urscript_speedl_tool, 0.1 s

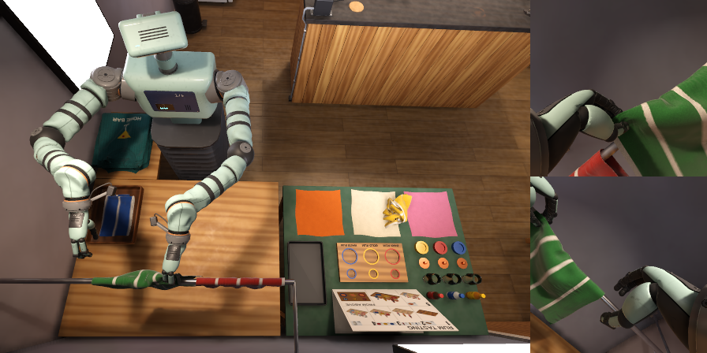R -451 842 118, 0 92 -39, 0 -39 -92, 42, tips 12 12 104, 18 67 105, 3 67 105. L -232 885 36, -13 88 -46, 0 47 88, 0, tips 14 -36 102, 18 -47 104, 4 -46 104. Base. Camera 1495, 4 93 37, 100 -4 0

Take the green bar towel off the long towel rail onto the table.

speedl(in_tool([0.008, 0.018, 0.003, 0.00, 0.00, 0.00]), a=5) # right
rq_move(122) # right
set_thumb([0.000, 0.000, 0.000]) # right
set_index([0.000, 0.000, 0.000]) # right
set_middle([0.000, 0.000, 0.000]) # right
speedl(in_tool([0.000, 0.000, 0.000, 0.00, 0.00, 0.00]), a=5) # left
rq_move(255) # left
set_thumb([0.000, 0.000, 0.000]) # left
set_index([0.000, 0.000, 0.000]) # left
set_middle([0.000, 0.000, 0.000]) # left
set_base([0.000, 0.000, 0.00])
